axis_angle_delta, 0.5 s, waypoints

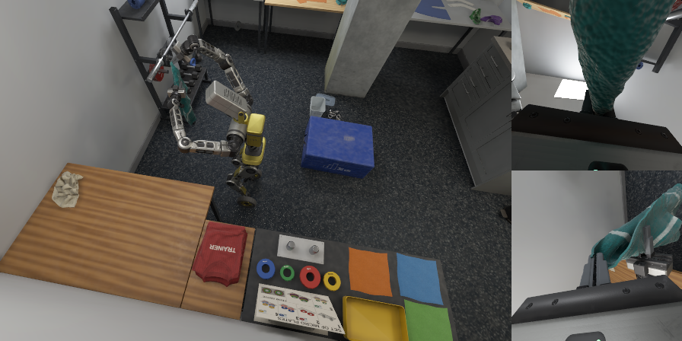R 497 -150 1464, 76 7 -64, -64 1 -77, 3. L 496 -143 1303, 15 -99 -3, 99 15 0, 6. Base. Camera -221 1019 2361, 7 -48 -87, -98 -18 2

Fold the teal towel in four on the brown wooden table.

right position: 0.1 0.0 0.0; rotation: 0.81 0.17 -0.56 0.1; gripper: 0.1
left position: 0.0 0.0 0.0; rotation: -0.31 -0.07 -0.95 0.2; gripper: 0.5
base: 14.9 0.0 -0.1
